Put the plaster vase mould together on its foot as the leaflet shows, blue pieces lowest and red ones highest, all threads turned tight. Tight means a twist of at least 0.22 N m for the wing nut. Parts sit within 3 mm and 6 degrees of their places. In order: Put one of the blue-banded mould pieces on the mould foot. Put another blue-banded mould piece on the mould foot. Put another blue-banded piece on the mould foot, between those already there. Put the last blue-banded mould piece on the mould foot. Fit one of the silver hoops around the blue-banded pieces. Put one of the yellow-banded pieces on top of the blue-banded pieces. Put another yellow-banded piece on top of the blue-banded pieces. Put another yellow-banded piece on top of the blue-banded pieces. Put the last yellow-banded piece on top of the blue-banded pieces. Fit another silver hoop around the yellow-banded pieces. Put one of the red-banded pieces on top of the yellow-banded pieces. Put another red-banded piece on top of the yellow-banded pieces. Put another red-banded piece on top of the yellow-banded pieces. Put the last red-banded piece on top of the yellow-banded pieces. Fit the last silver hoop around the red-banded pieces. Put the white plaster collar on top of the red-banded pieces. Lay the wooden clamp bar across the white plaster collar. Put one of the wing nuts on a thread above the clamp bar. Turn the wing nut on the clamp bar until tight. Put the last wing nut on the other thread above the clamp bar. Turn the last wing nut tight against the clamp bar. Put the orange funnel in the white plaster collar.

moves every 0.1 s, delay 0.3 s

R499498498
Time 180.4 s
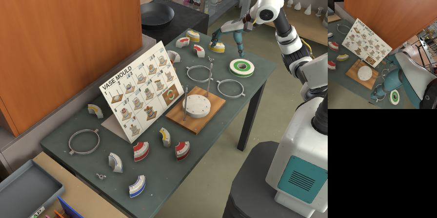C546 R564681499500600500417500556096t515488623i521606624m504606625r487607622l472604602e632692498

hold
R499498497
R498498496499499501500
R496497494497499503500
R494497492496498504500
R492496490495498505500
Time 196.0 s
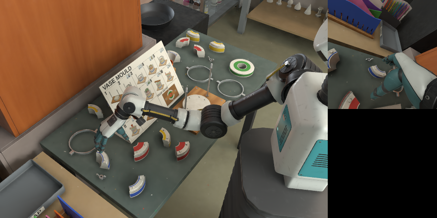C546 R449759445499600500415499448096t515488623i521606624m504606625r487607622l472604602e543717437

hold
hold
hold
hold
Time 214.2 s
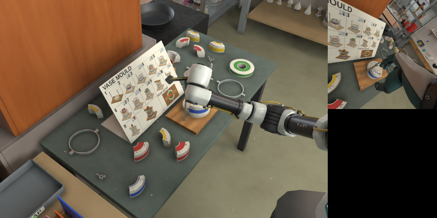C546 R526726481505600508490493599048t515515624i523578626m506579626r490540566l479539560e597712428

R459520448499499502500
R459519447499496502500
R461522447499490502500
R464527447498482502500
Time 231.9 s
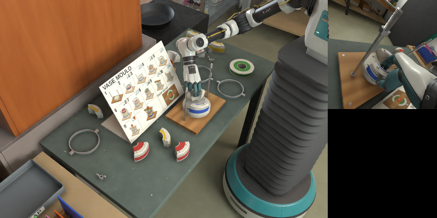C546 R542770535505599489515489402028t516526624i524568625m506568625r490543556l478541551e603714600

hold
R501501500
hold
hold
Rt501514496i499492498m500493497
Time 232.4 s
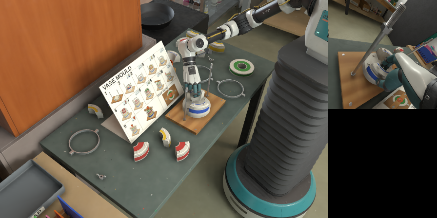C546 R542771535505599489515488402028t515525624i524568625m506568625r490543556l478541551e603715599

Rt500505499i500497499m500498499
Rt500499500i500501500m500501500
Rt500497500i500503500m500503500
Rt500495500i500505500m500505500
Rt500493500i500508500m500507500r500498503l500500503
Rt500495500i500507500r500498506l500499503
Ri500503500m500503500r500499504l501498506
Rr500500502l500499503
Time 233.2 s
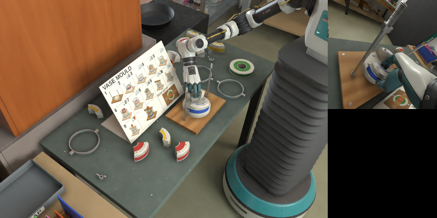C546 R542772535505599489515489402036t515521624i524572625m507572625r490543556l478541551e603715599

Ri500499500r500500502l500500503
Ri500499500l500500502
Rr500500502
Rr500500502
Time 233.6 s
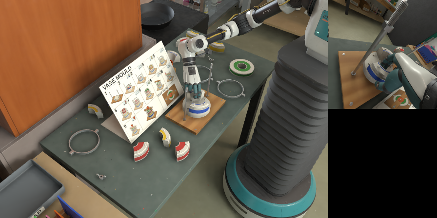C546 R542772535505599489515489402045t515517624i524577625m507576625r490541561l478540556e603715599

Rr500500502l500500501
R501493499r500500502
R501484499
R500473499501500500500t500498500i500502500m500502500r500499501l501500501
R499465499501501500500r500499501
R493458500502504500500l501499501
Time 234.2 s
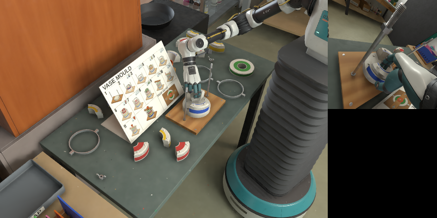C546 R542769535505599489515489402044t515517624i524576625m507576625r490541565l478540559e603714600

R484453502503509501500
R475447504505515501500
R467445506506520501500
R462445511506523501500
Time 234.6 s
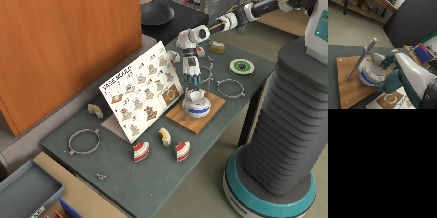C546 R539754536504600492510492401048t515515624i524578625m507578625r490540566l479539560e598705607

R460448516506525502500
R459451523506526502500
R459456529505526502500
R459462537504526501500
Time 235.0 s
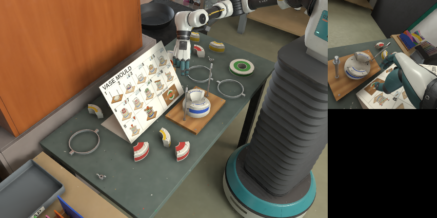C546 R524733540501600500480500402048t515515624i524578625m507578625r490540566l479539560e591693610

R460467542502526500500
R462471547501526499500
R463476549500525498500
R468484548499524498500
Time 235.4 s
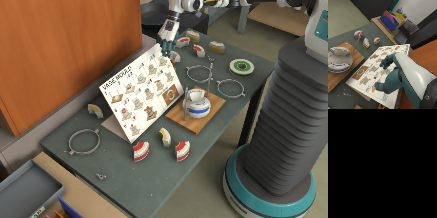C546 R507717555501600505446504416048t515515624i524578625m507578625r490540566l479539560e587684611

R474493544498522498500
R481504542499521498500
R486514540499522498500
R491525542500524499500
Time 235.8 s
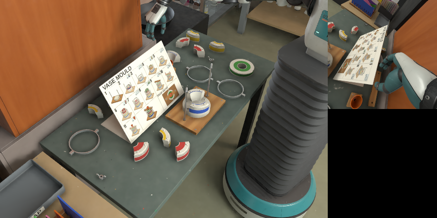C546 R495711572505600502424505435048t515515624i524578625m507578625r490540566l479539560e585681610

R494535544501526500500
R497536541501524500500
R498529531501520500500
R499518519501513501500
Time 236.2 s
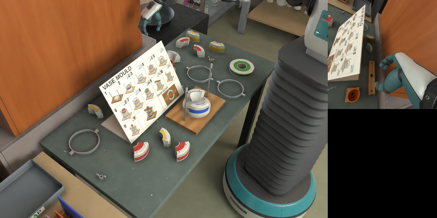C546 R489720591508600498406507467048t515515624i524578625m507578625r490540566l479539560e587679613

R501509507
R502501501
hold
R502498499500500500500
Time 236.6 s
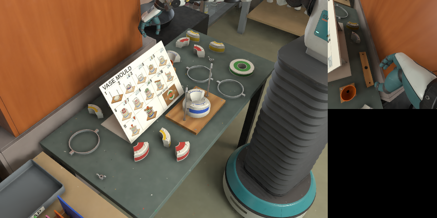C546 R487729600507600497401507486048t515515624i524578625m507578625r490540566l479539560e589681614

hold
hold
hold
hold
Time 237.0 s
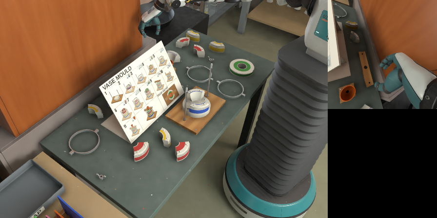C546 R488730600507600497401507486048t515515624i524578625m507578625r490540566l479539560e589681615

R503497499
hold
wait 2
R504501501500505498500
R506505504498512496500
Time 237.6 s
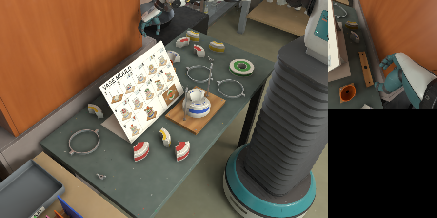C546 R488729600507600498401507486048t515515624i524578625m507578625r490540566l479539560e589680615

R509511507496520493500
R512516510495527490500
R514519511493531489500
R514519511493532490500
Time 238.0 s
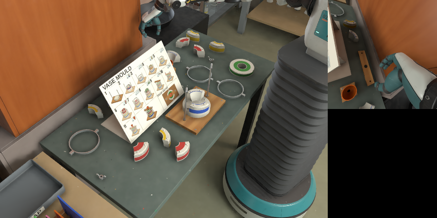C546 R489731601511599495401510497048t515515624i524578625m507578625r490540566l479539560e589682614

R514519512493532490500
R514518511493532491500
R515518512494533492500
R515518512496533493500
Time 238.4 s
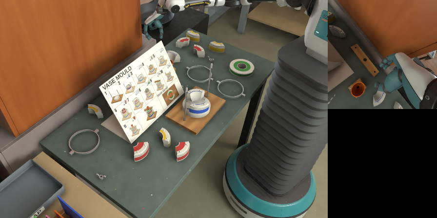C546 R494739605519596479410526536048t515515624i524578625m507578625r490540566l479539560e589687612

R516518513497533493500
R517518513498534493500
R518517514500534494500
R518516514502534495500
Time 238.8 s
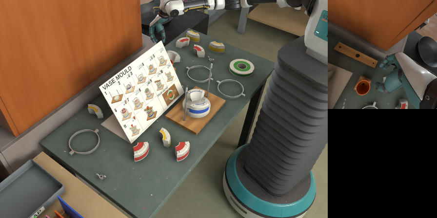C546 R499747610516591463438539568048t515515624i524578625m507578625r490540566l479539560e590690611

R520515515505534496500
R522515514506534497500
R522514514507534497500
R523513514507533497500
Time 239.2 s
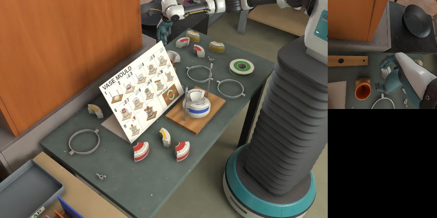C546 R505755616504591458479542588048t515515624i524578625m507578625r490540566l479539560e591692610

R523513513508533496500
R523512513508532496500
R519511511506528496500
R515507508505522497500
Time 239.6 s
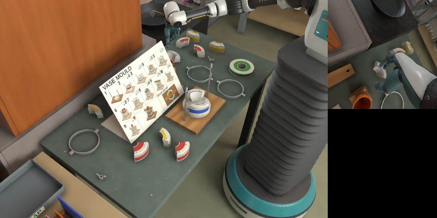C546 R512761622491594468524533591048t515515624i524578625m507578625r490540566l479539560e593696610

R510503504503513498500
hold
R502498500
hold
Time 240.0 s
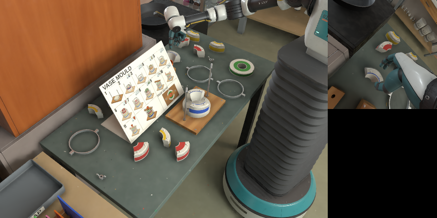C546 R519766627486597480556524579048t515515624i524578625m507578625r490540566l479539560e592699605

hold
R501510498500500501500
R501523497
R501531496
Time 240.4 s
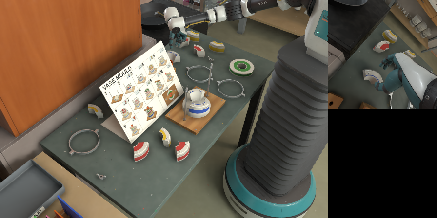C546 R519766627486597481558524578048t515515624i524578625m507578625r490540566l479539560e592700605

R501528498500500501500
R502522498
R502515499
R502507499
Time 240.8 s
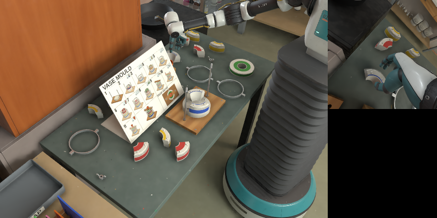C546 R519776627486597480558524578048t515515624i524578625m507578625r490540566l479539560e589704596

R503502498500500500500
hold
Rt500506500i500494500m500494500
Rt500512500i500488500m500488500
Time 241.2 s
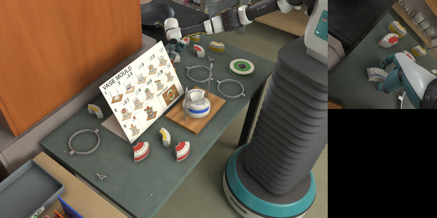C546 R519782627485597480558525578048t515515624i524578625m507578625r490540566l479539560e586705591

Ri500488500m500488500
Rt500510500i500489500m500489500
Rt500499500i500499500m499500500
Rt501507498i499497498m499498498r500500499l500501499
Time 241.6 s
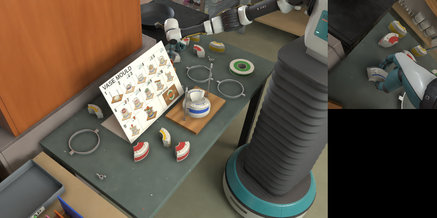C546 R519782627485597480558525578038t515520624i524573626m507573625r490540566l479539560e586705591

Rt502516496i499495498m499495497r500500497l500500497
Rt502520495i499492498m500492497
Ri499491498r500500497l501500497
Rt501519495i499489497m500491497r500500497l501501497
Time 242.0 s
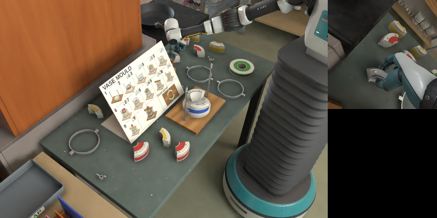C546 R519782627485597480558525578029t515524624i524567625m506568625r490540566l479539559e586705591

Rr500500497
Rr500500497l500500498
Rr500500497l500500498
hold
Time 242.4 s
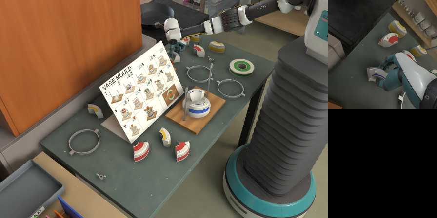C546 R519782627485597480558525578027t515525624i524567625m506567625r490540562l479539556e586705591

Rr500501498l500501498
hold
R503496499
Rr499501499l500501499
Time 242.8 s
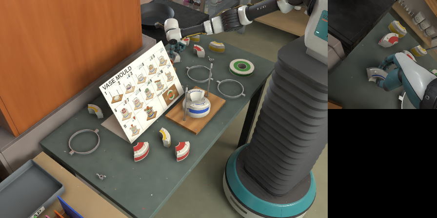C546 R519782627485597480558525578027t515525624i524567625m506567625r491540558l479540553e586705591

hold
hold
R502487499r500501499
R502476498500499500500
R503467494500496500500
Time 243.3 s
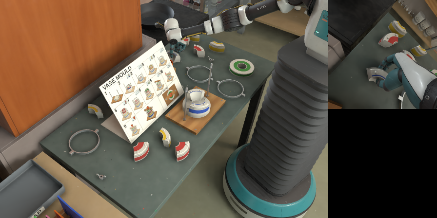C546 R519782627485597480558525578027t515525624i524567625m506567625r490541557l478541552e587705591

R505465488500493500500
R505464479500488500500
R505463472500483499500
R506464462501477499500
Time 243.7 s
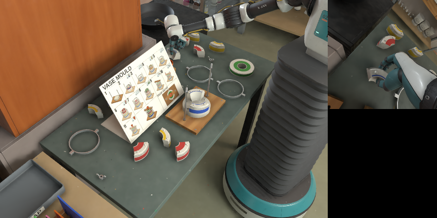C546 R519774625486597480555525580027t515525624i524567625m506567625r490542556l478541551e593703603

R507467456501472499500
R509473451500469499500
R510478450500467499500
R510485451500466499500
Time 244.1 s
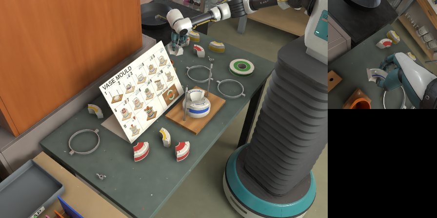C546 R521762616491597479538523590027t515525624i524567625m506567625r490542556l478541551e597697612

R510491453500467499500
R511498455500467499500
R511502457500467500500
R512505459500467499500
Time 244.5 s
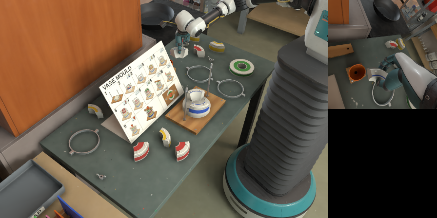C546 R525753594503598479490522597027t515525624i524567625m506567625r490542556l478541551e600694617

R512505461499467499500t503520494i498489497r500501499
R512502462499467498500
R511499462500467498500
R508496459500469498500
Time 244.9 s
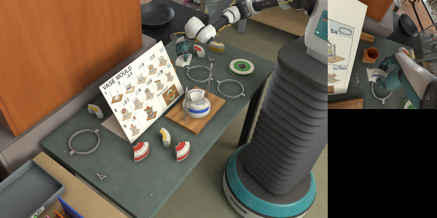C546 R530754577513598483448522583027t515525624i524567625m506567625r490542556l478541551e605706611

R505494456500470498500
R501494452499472499500
R498495448499473500500
R495497443498473500500
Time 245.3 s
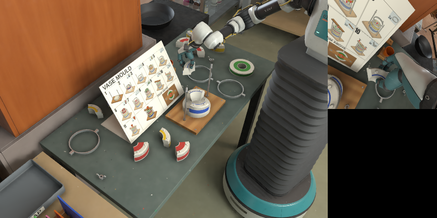C546 R534755565521597489421524556027t515525624i524567625m506567625r490543556l478541551e608714605

R494498440498473501500
R493500440498475501500
R493503444498478501500
R494506457498483501500
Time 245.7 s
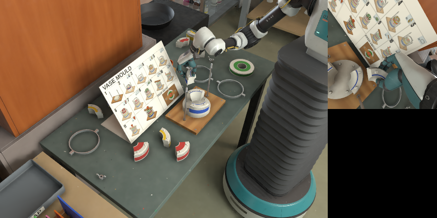C546 R533753542525597497405525518027t515526624i524567625m506567625r490543556l478541551e609728576

R497508472498489501500
R500506487499495500500
hold
Rt501519494
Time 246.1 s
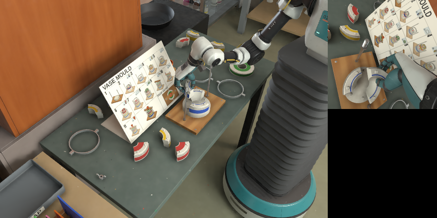C546 R530755522524597502403524490027t516526624i524567625m506567625r490543556l478541551e609730558

R501498500500500501500
hold
hold
R501503501499499500500
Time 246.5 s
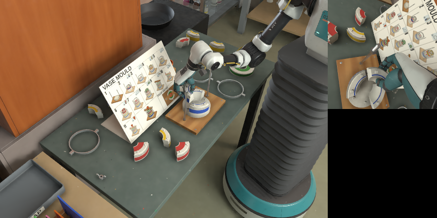C546 R530757520524597502404524487027t515525624i524567625m506567625r490543556l478541551e609731557

R500510502499499501500
R500516502
R501517500
R501517499
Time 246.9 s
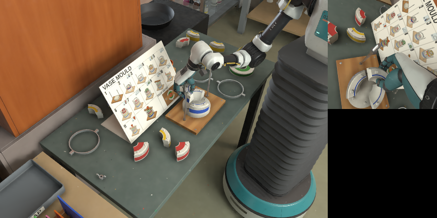C546 R530758520524597501404524486027t515525624i524567625m506567625r490543556l478541551e610731558

R501516499
R502512500
R503508500
R503504500
